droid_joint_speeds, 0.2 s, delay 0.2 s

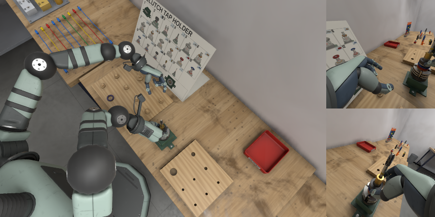R joints 144 -14 49 107 76 -29 108, 468 -105 133, 47 -3 -88, -9 -100 -1, 19, tips 13 17 104, 12 60 105, 6 38 53, -9 36 47. L joints 111 21 47 64 -8 -51 -21, 582 15 137, -48 -53 -70, -73 68 0, 31, tips 13 -9 104, 13 -70 105, 6 -36 62, -8 -34 56. Torso joints 638. Base. Camera 325 -253 847, 28 26 -93, 63 -77 -3

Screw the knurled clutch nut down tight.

[0.29, 0.83, -0.14, 1.03, -0.73, 1.59, -1.20, 0.71, -0.005, -0.022, 0.000, -0.002, 0.017, 0.001, 0.000, 0.000, 0.000, 0.000, 0.000, 0.000, -0.01, -0.01, 0.00, -0.02, 0.00, -0.01, 0.00, 0.61, 0.000, 0.000, 0.000, 0.000, 0.000, 0.000, 0.000, 0.000, 0.000, 0.000, 0.000, 0.000, 0.000, 0.000, 0.000, 0.00]
